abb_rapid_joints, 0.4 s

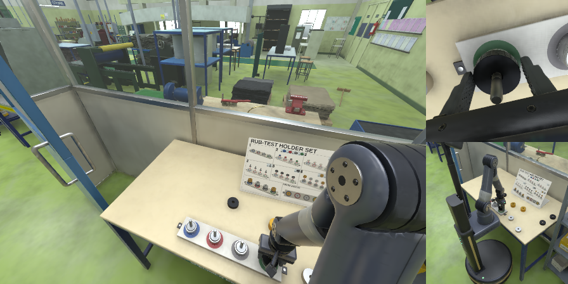R joints -15 29 131 0 21 -168, 290 63 53, -1 0 -100, -7 100 0, 65. Torso joints 534. Base. Camera 21 186 753, 74 29 -61, 37 -93 0
MoveAbsJ [-15.4,28.9,130.6,-0.2,20.8,-168.3], vmax, fine, tool0;
g_MoveTo 65.0;
Set_torso [533.6];
Set_base [0.0,0.0,0.0];

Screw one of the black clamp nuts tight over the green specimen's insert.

MoveAbsJ [-15.5,28.8,130.5,-0.3,21.0,-168.0], vmax, fine, tool0;
g_MoveTo 47.0;
Set_base [0.0,-0.1,0.0];
